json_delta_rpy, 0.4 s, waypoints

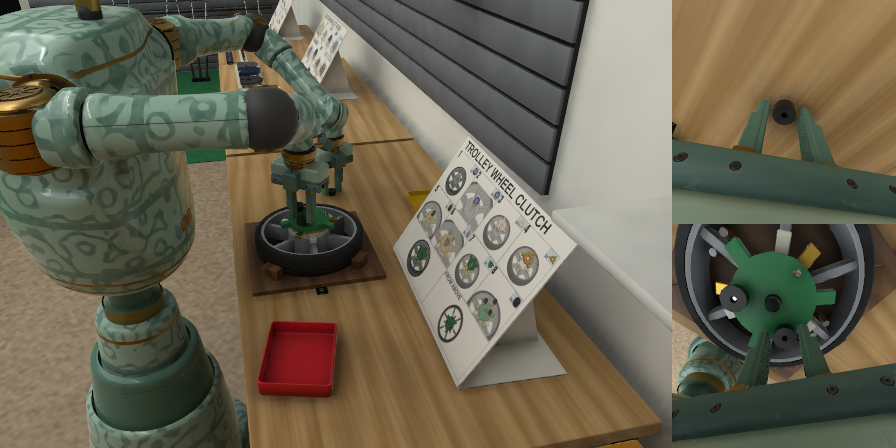R 365 89 104, -1 1 -100, 93 -37 -1, 30. L 408 396 8, 0 -1 -100, 78 62 0, 32. Base. Camera 501 -909 679, -5 86 -51, 100 6 -1

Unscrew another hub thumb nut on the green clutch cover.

{"right": {"position": {"x": 0.1, "y": -0.3, "z": -0.3}, "rotation": {"roll": -0.5, "pitch": 0.0, "yaw": -51.1}}, "base": {"forward": 0.0, "left": 0.1, "turn_left": 0.0}}
